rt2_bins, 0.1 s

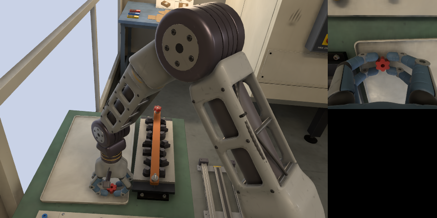R 662 -341 826, 0 0 -100, 100 1 0, 16, tips 18 -15 131, 18 16 131, -18 16 131, -18 -17 130. Base. Camera 577 201 1518, -7 -83 -56, -99 2 10

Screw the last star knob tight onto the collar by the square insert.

0 128 128 128 128 128 128 236 128 130 128 128 126 128 128 126 128 128 129 128 128 128 128
